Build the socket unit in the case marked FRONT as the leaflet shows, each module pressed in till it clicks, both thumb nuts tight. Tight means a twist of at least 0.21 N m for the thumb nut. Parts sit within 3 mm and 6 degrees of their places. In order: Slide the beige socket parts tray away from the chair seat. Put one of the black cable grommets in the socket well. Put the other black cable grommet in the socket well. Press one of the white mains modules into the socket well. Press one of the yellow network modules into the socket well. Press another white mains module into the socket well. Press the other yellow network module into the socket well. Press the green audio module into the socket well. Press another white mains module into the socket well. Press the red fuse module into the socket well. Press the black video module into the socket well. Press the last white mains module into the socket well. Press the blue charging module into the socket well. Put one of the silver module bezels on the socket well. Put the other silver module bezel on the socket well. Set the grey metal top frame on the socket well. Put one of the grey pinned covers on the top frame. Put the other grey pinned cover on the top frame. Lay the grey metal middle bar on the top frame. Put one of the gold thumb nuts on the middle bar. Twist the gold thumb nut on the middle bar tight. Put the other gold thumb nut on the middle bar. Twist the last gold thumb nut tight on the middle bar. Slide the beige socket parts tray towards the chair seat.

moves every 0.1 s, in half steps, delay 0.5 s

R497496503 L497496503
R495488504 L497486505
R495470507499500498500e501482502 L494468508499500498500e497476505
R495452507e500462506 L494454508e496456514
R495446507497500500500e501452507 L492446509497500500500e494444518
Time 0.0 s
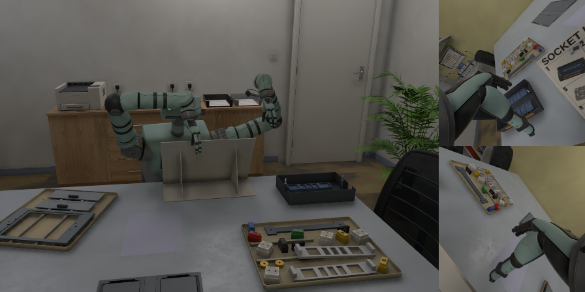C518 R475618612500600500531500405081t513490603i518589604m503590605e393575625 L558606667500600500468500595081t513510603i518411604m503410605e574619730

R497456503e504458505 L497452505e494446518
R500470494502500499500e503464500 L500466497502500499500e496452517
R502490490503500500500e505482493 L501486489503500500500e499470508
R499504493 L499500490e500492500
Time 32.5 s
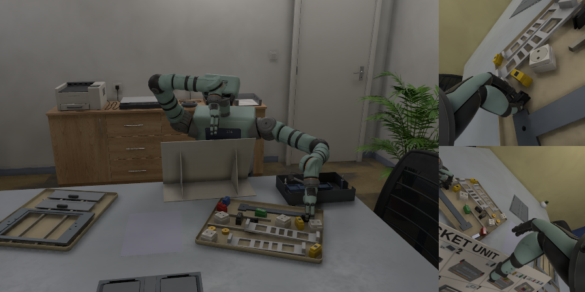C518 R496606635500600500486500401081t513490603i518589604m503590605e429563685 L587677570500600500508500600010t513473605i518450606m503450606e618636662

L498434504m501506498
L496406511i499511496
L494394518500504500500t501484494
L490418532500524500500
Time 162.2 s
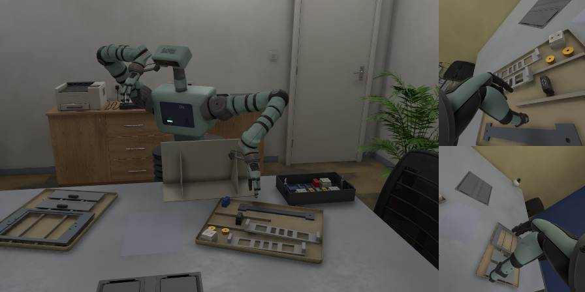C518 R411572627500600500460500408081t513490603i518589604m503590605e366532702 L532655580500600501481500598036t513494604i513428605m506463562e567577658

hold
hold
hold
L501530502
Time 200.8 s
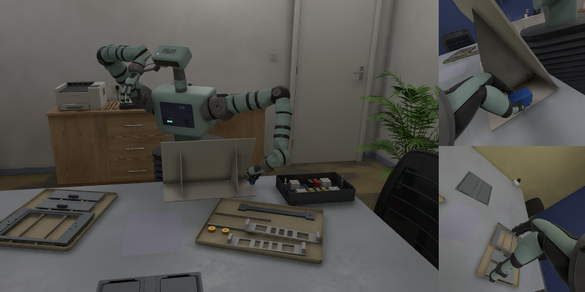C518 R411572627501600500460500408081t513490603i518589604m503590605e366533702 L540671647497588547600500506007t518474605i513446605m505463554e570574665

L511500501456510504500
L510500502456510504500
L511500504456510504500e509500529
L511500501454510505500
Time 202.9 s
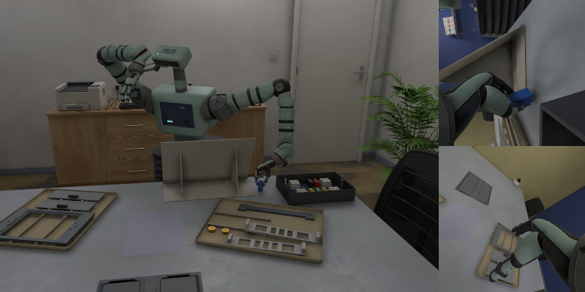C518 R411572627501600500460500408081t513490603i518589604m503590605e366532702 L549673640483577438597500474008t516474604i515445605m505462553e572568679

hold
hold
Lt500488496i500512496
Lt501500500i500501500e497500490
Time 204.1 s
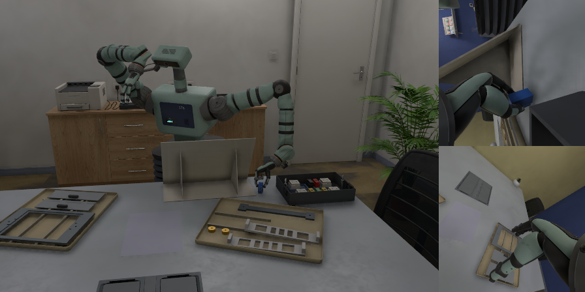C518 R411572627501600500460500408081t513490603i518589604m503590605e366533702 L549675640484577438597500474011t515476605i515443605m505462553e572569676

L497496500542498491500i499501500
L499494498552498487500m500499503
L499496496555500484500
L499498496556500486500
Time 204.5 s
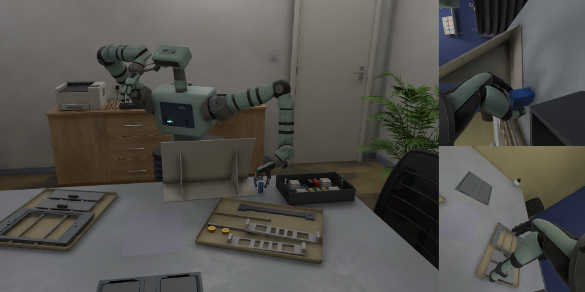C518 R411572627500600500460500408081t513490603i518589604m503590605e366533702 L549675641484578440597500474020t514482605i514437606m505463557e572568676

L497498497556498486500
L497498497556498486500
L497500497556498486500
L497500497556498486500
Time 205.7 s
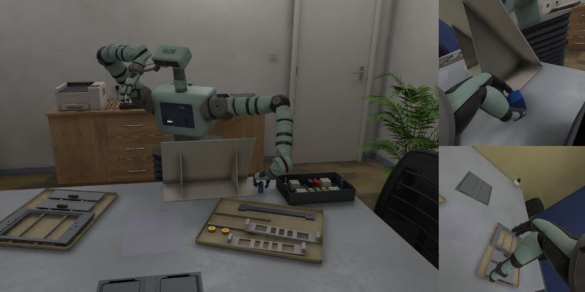C518 R411572627500600500460500408081t513490603i518589604m503590605e366533702 L549676641511586549597501477021t513484605i513438606m505463562e569583659

hold
hold
L500498503
L501498504
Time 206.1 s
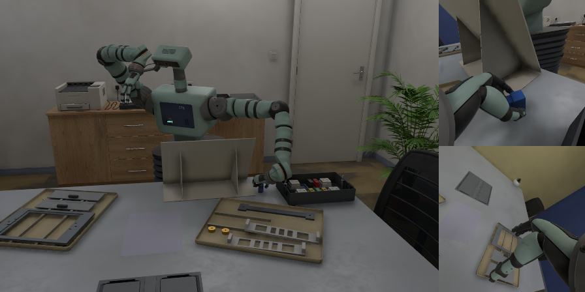C518 R411572627501600500460500408081t513490603i518589604m503590605e366533702 L549676641514579560597500477021t513484605i513438606m505463562e567589655

hold
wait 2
L500496503500504500500t500494500i500505500
L501496504500508500500
L500496503500506500500i500506500
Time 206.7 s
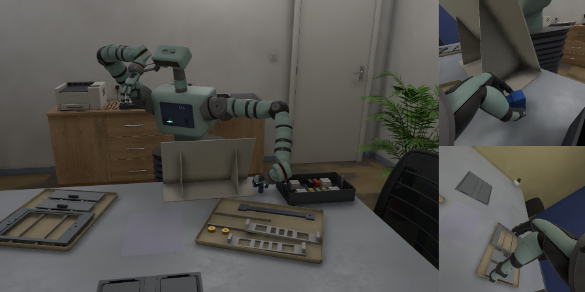C518 R411572627501600500460500408081t513490603i518589604m503590605e366533702 L549676641514579560597500477021t513484605i513438606m505463562e567589655

Lt500495500i500506500
Lt500496500i500506500
Lt499496500i500506500
Lt500496499i500505499
Lt500492497i501509497m500500498
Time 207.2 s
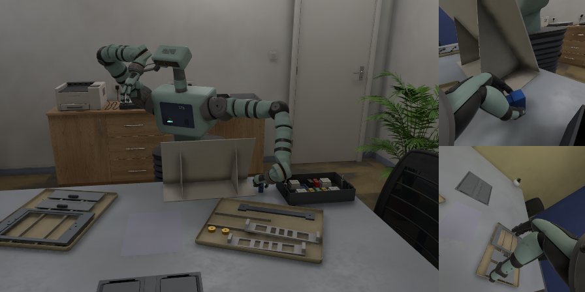C518 R411572627501600500460500408081t513490603i518589604m503590605e366533702 L549676641516579560597500474016t513480605i513441606m505463562e567589655

Lt501487496i502512495m500500497
L498496504497502500500
L500486506490502503500t501486496i502513496m500500497
L500476506481500506500m500500497
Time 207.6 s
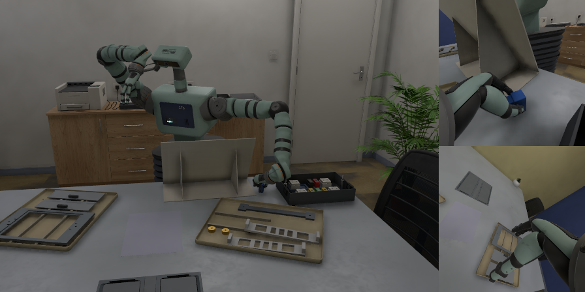C518 R411572627501600500460500408081t513490603i518589604m503590605e366533702 L549676641516579560596500473011t513477605i513445606m505463562e567589655

L500478503468496506500
L500484500458492507500
L500488500453490506500m500500497
L499492498451490507500
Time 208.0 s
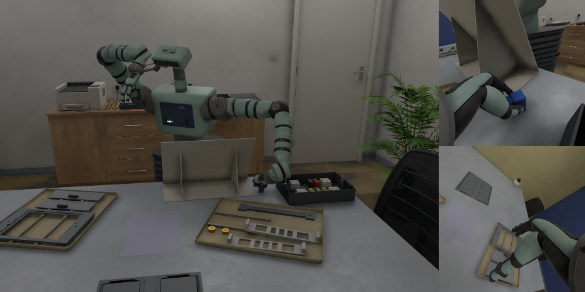C518 R411572627500600500460500408081t513490603i518589604m503590605e366533702 L549676641517580558596500473009t513477604i513447605m506463560e567589655

L499494498451490507500
L499496498451490507500m500500498
L499496498451490507500
L499496498451490507500e504480536
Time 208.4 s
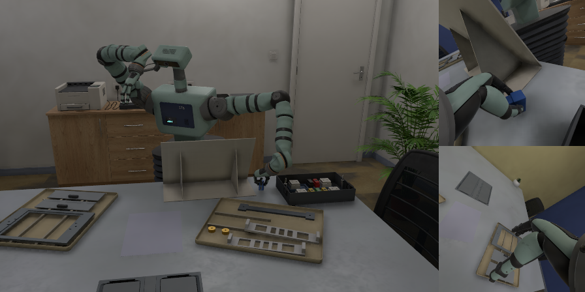C518 R411572627501600500460500408081t513490603i518589604m503590605e366533702 L549673641511593536597498476009t513476604i513446605m506463557e569578661

L497498500451490507500
L497498500451490507500
L499500498451490507500
L497502500453490506500
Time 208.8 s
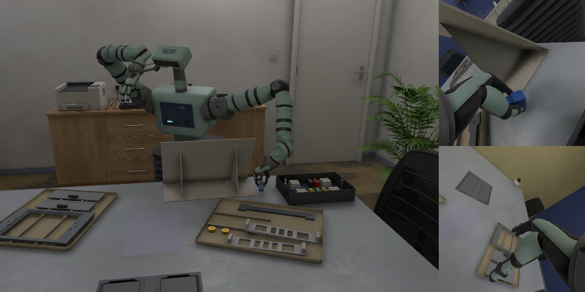C518 R411572627501600500460500408081t513490603i518589604m503590605e366533702 L549673639504600501599496485009t513476604i513446605m506463554e569567669

L497506500464492504500
L497508497477496504500
L499512498
L498514501497500500500e499512474
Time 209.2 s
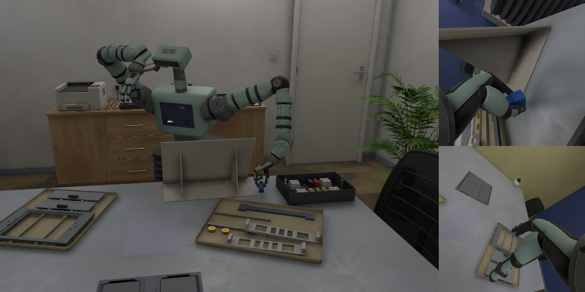C518 R411572627501600500460500408081t513490603i518589604m503590605e366533702 L548673637500594465600498494009t513476604i513446605m506463553e570564677

L498512501499500498500e498508473
L498508501e499508480
L500506506e498506486
L499504508e497506487
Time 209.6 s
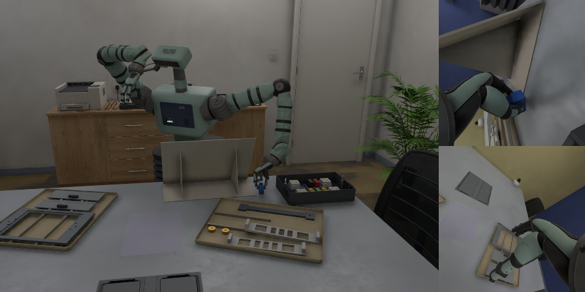C518 R411572627501600500460500408081t513490603i518589604m503590605e366533702 L548675635499583445600500499009t513476604i513446605m506463553e573568681

L499504508e497508484
L500504506
L500502506
hold
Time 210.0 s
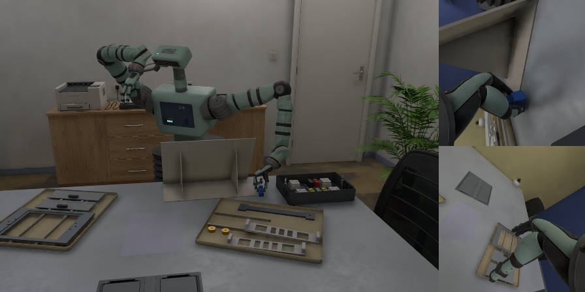C518 R411572627501600500460500408081t513490603i518589604m503590605e366532702 L548678635500583444600500499009t513476604i513446605m506463553e573570677

L500500503
hold
hold
Lt501493499i501507499
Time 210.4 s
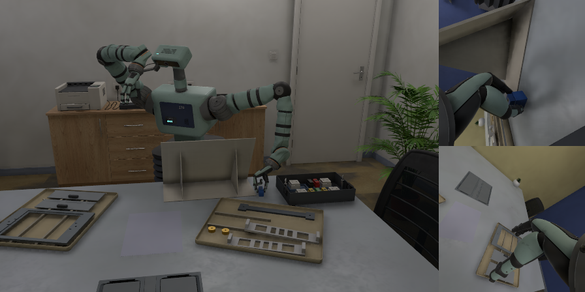C518 R411572627501600500460500408081t513490603i518589604m503590605e366533702 L548679636500583444600500499009t512476604i513446605m506463553e572570674

L498498501t500499500i500501500
Lt500501500i500499500
Lt500502500i500498500
Lt500502500i500498500
Lt500503500i500497500
Lt501508500i500492500m500501503
L500492503501500502500t501513500i500487500m500501506
L499476508511502501500t501513500i500487500m500501507
L500458513523506499500
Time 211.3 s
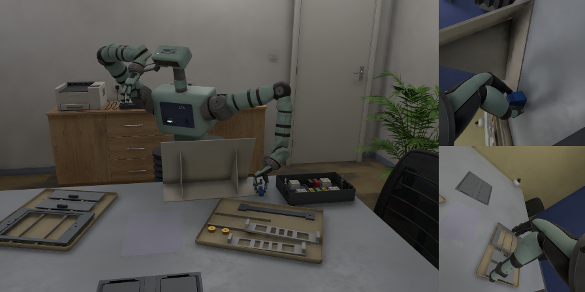C518 R411572627500600500460500408081t513490603i518589604m503590605e366533702 L548680637500583444600500499012t511478604i512444606m506463553e572571674

L504452505533520496500m500499504
L506456492542532493500
L509462479546538489500
L510468475545542488500
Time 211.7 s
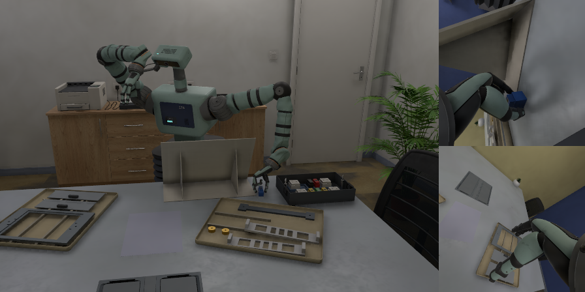C518 R411572627501600500460500408081t513490603i518589604m503590605e366533702 L548679637499583445600500499022t512484605i512437606m506464556e572570675

L507472478542546488500
L504472483535548489500
L502476493522552492500
L498482501509558495500
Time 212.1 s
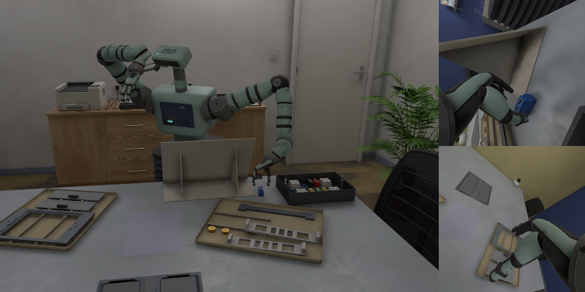C518 R411572627500600499460500408081t513490603i518589604m503590605e366533702 L549671638496594465599499485035t512493605i512429606m506463562e570563677

L494486502502562499500
L493486504500562500500
L494486505500562500500
L494484505500562500500
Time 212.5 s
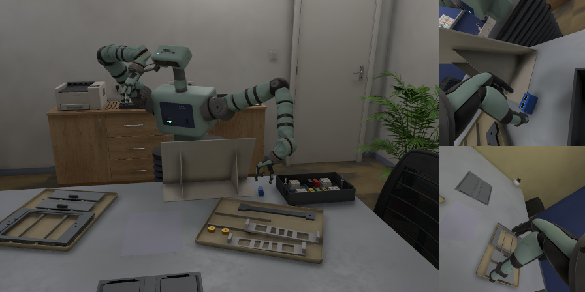C518 R411572627500600500460500408081t513490603i518589604m503590605e366533702 L551665634499600496588499452035t512493605i512429606m506463562e568566669

L492484506500562500500
L492486506500560500500
L492488506502550499500
L494490505500538500500
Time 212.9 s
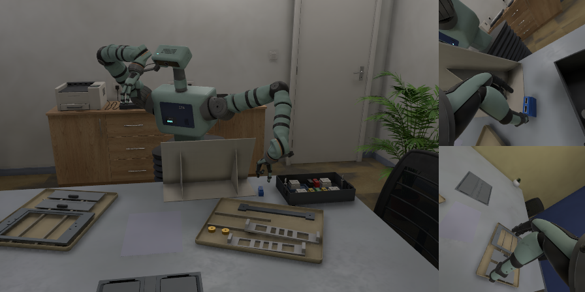C518 R411572627500600500460500408081t513490603i518589604m503590605e366533702 L550662634500600500558500418035t512493605i512429606m506463562e568569666

L495492504500522500500
hold
hold
L500498503
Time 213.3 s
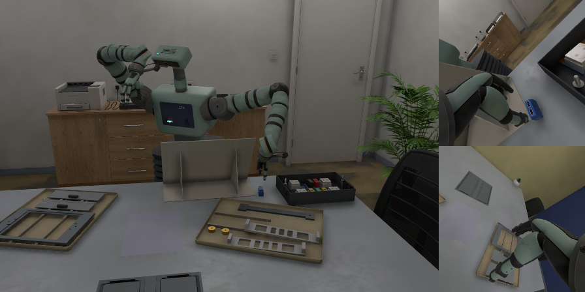C518 R411572627500600500460500408081t513490603i518589604m503590605e366533702 L549659634499600500514500401035t512493605i512429606m506463562e568570664

L500504503
L500530503
L498558501
L500564500
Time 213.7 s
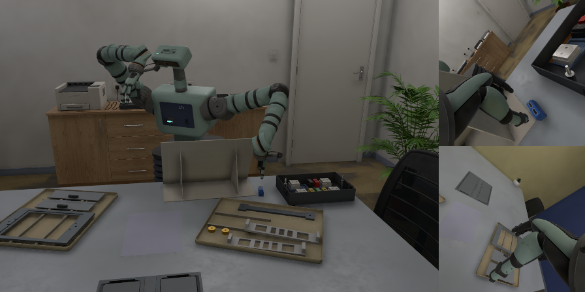C518 R411572627501600500460500408081t513490603i518589604m503590605e366532702 L548658635500600500496500400035t512493605i512429606m506463562e568571664

L500556500499498498500
L500544503
L498532504
L498516504498500501500
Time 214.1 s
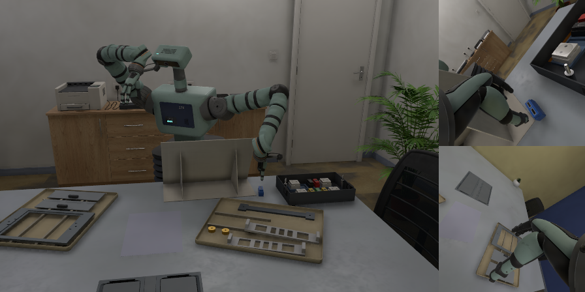C518 R411572627501600500460500408081t513490603i518589604m503590605e366532702 L548662635500600500496500400035t512493605i512429606m506463562e568573663

hold
hold
hold
hold
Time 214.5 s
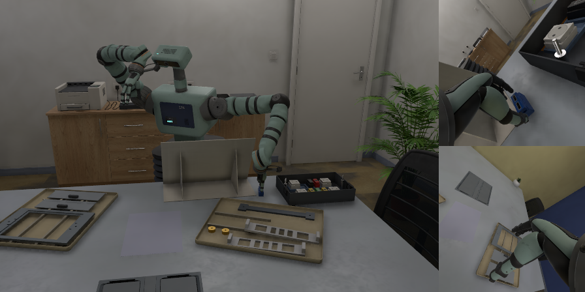C518 R411572627500600500460500408081t513490603i518589604m503590605e366533702 L548675634500600501497501400035t512493605i512429606m506463562e568582658

hold
L498496501
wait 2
Lt500497500
L498498501t500494500i500502500
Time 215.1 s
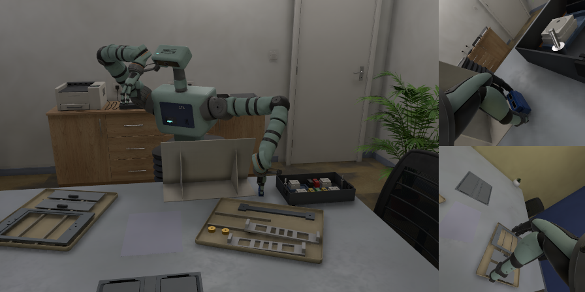C518 R411572627501600500460500408081t513490603i518589604m503590605e366533702 L548677634500600500497500400035t512493605i512429606m506463562e568584658

hold
Lt500495500
L500496503t500496500i500503500
Lt500496500
Li500504500
Lt501494499i501506499
Lt501479495i502521496m500500498
L500492503t503465488i504534489m500500497
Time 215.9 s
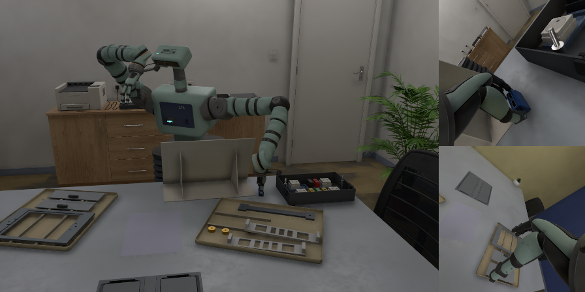C518 R411572627501600500460500408081t513490603i518589604m503590605e366533702 L548677634500600500497500400029t512488605i512430606m506463562e568584658

L500466503t504462485i505537486
L500436503t504461484i506539485m500500497
L501408504t504461484m500500497
L511394507i507539485
L546412514500496500500m500500497
L581444521500492500500
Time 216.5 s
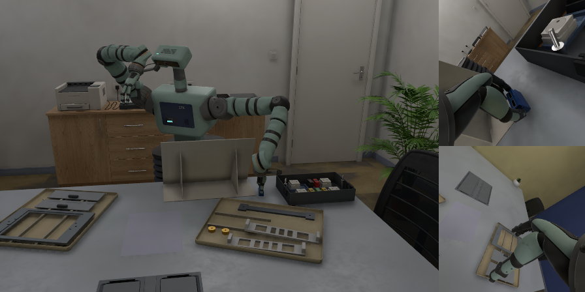C518 R411572627501600500460500408081t513490603i518589604m503590605e366533702 L548677634500600500497500400024t513485604i512433605m506463561e568584658

L603472525503490500500
L611488529502490499500m500500498
L614496529500490500500e502496512
L613498530500490500500
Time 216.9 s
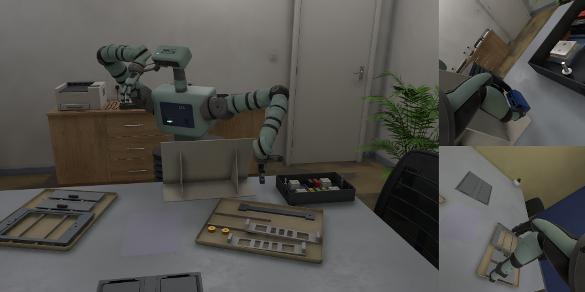C518 R411572627501600500460500408081t513490603i518589604m503590605e366532702 L549659635500600499497499400023t513484604i512433605m506463557e568570664

L613502530500490497500m500499498
L607510530500490497500
L573542521500492497500
L536570511
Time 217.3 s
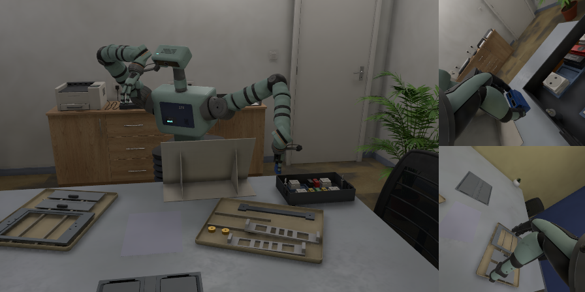C518 R411572627501600500460500408081t513490603i518589604m503590605e366533702 L570652639499600500504500400023t513484604i512433605m506463555e566561670

L514566504
L503548503
L497534503
L498524504
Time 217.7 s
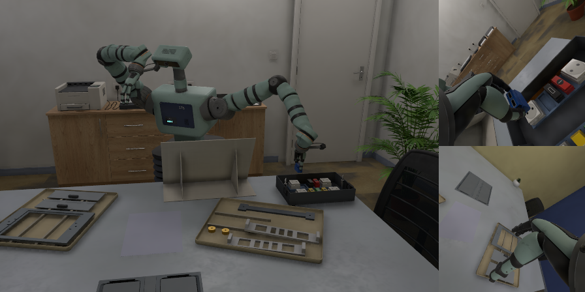C518 R411572627501600500460500408081t513490603i518589604m503590605e366533702 L595653645499600500512500401024t513484604i512433605m506462553e567563670

L498512504
hold
hold
hold
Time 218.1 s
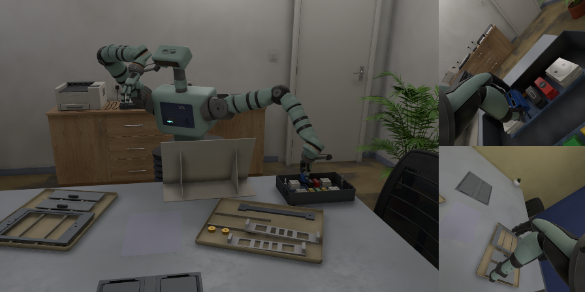C518 R411572627500600500460500408081t513490603i518589604m503590605e366533702 L600667646499600500514501401024t513484604i512433605m506462552e570573665

L501500502498504513500
L504506499495506522500
L504508499496504520500
L501506502498502513500
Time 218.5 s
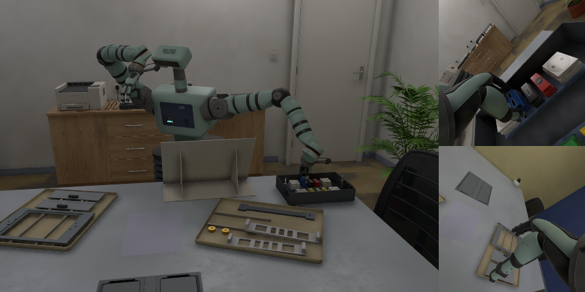C518 R411572627500600500460500408081t513490603i518589604m503590605e366533702 L600671646500600500514500401024t513484604i512433605m506462552e570576664

L500502503
L501498504
L503498503
L501498502500500497500
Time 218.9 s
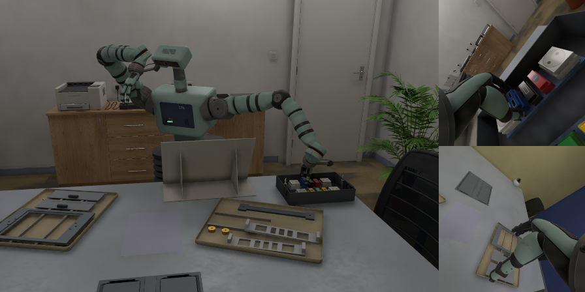C518 R411572627501600500460500408081t513490603i518589604m503590605e366533702 L601672646490599499511500401024t513484604i512433605m506462552e570578664

L498500501502500490500t503461483i506540484
L493500501503500482500
L490502501502500480500
L491506502501500483500
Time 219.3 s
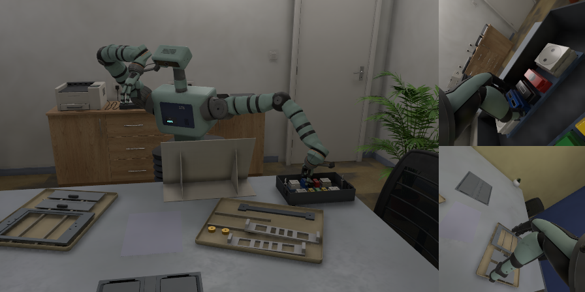C518 R411572627501600500460500408081t513490603i518589604m503590605e366533702 L601673646486599498511500401024t513484604i512433605m506462552e571580663

L494510502501500489500
L497516503
L498520501
L500520503
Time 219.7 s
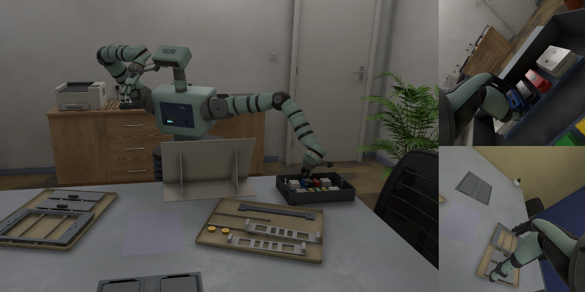C518 R411572627501600500460500408081t513490603i518589604m503590605e366533702 L601673646495600500511500401024t513484604i513433605m506462552e571579663

hold
hold
L500502503
L500494503
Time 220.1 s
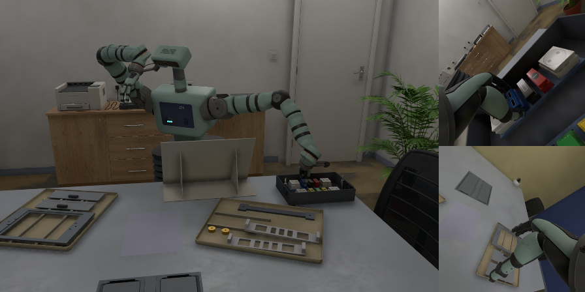C518 R410572627501600500460500408081t513490603i518589604m503590605e366533702 L600674646502600500511500401024t512484604i513433605m506462552e570579663

L500494503
L500494503
Lt505461484i505539485
hold
Lt503469490i503531491
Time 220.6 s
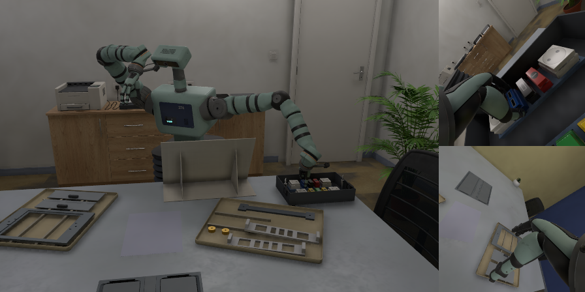C518 R410572627501600500460500408081t513490603i518589604m503590605e367533702 L600675646502600500511500401024t512484604i513433605m506462552e570579663

Lt501489498i502511499
L498492501t500501500i501499500
Li502499500
Lt500502500i501499500
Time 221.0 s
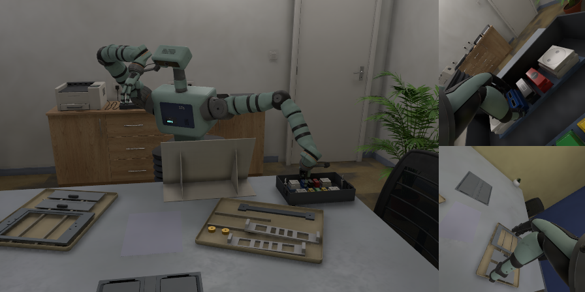C518 R411572627501600500460500408081t513490603i518589604m503590605e366533702 L600675646501600500511500401024t512484604i512433605m506462552e570579663

Lt500502500i501499500
Lt500506499i500495500m500501502
Lt501509500i500492500m500501505
L500492503t501507500i500494500m500501507
L500466503t501504500i500499500m500501506
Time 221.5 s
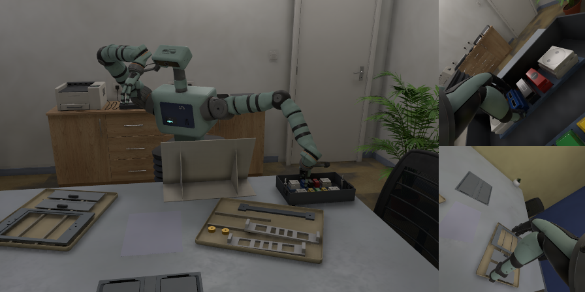C518 R411572627500600500460500408081t513490603i518589604m503590605e366533702 L600674646502600500511500401027t512486604i513430605m506462552e570578663

L497434503i500503500m499500505
L487406498500498500500t500499500i500504500
L474390491501492502500m500500502
L447402475501474502500
